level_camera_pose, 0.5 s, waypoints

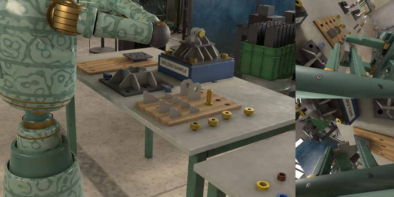R -22 291 1708, 42 60 68, -63 74 -26, 49. L -25 285 1727, 65 33 -69, -42 -60 -68, 20. Base. Camera 1376, 1 35 94, 100 -2 0
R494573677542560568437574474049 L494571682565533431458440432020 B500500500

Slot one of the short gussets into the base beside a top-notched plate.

R494573677542560568437574475039 L494571682565533431458440432000
